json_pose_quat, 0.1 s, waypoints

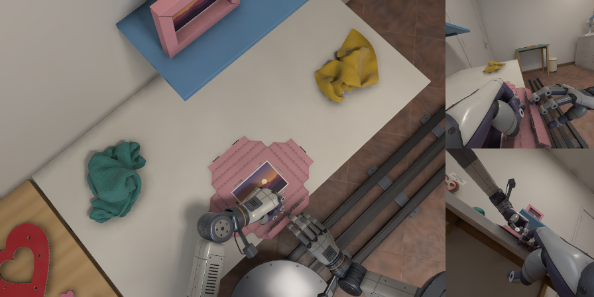R 279 -198 741, 90 7 -42, 42 4 91, 73, tips 15 9 124, 21 84 125, 3 109 124, -12 82 121, -28 86 109. L 339 -199 793, -46 -36 -81, -16 93 -33, 0, tips 21 -44 80, 17 -47 124, 6 -44 74, -10 -40 66, -23 -39 60. Base. Camera 390 -27 1816, 18 -16 -97, -67 -74 0
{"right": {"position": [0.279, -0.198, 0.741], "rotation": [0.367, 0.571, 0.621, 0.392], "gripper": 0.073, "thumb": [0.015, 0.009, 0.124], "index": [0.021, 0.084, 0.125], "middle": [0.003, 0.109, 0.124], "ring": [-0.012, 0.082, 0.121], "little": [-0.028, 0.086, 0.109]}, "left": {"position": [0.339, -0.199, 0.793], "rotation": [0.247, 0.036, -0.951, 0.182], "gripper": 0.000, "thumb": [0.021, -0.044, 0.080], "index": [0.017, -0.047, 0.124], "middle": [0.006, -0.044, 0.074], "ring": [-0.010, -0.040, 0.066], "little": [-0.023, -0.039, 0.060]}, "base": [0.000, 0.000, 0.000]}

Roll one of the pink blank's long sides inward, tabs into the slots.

{"right": {"position": [0.282, -0.200, 0.738], "rotation": [0.344, 0.585, 0.633, 0.371], "gripper": 0.053, "thumb": [0.015, 0.010, 0.124], "middle": [0.004, 0.068, 0.122], "ring": [-0.012, 0.085, 0.122]}, "left": {"position": [0.336, -0.198, 0.773], "rotation": [0.248, 0.040, -0.953, 0.167], "index": [0.015, -0.052, 0.125], "little": [-0.022, -0.039, 0.061]}, "base": [0.000, -0.001, 0.000]}
